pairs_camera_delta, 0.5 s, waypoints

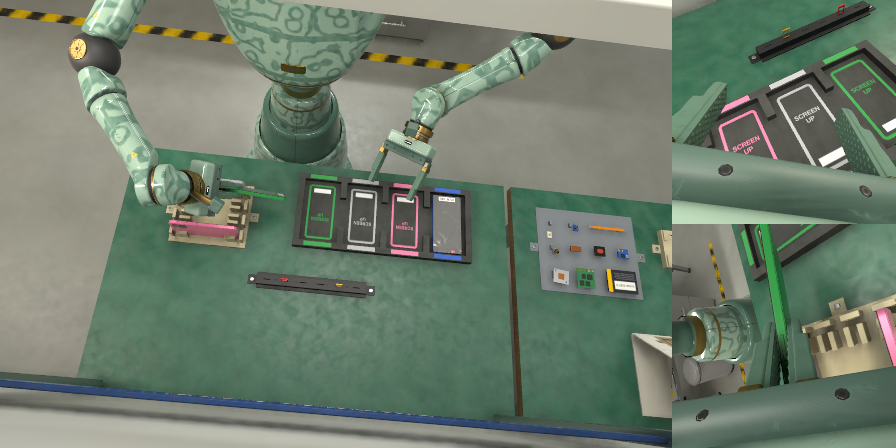R -227 -76 1053, 52 -2 85, -19 97 14, 8. L 132 -90 1103, -42 89 18, -78 -45 44, 98. Base. Camera 1131, 8 -34 -94

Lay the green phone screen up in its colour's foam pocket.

R: position x=+68 y=-4 z=+15 rotation rx=+17.6 ry=-3.9 rz=+4.6 grip=-8 | L: position x=-88 y=-31 z=-14 rotation rx=-11.0 ry=+8.3 rz=+16.6 | base forward=+0 left=+0 turn_left=+0.0
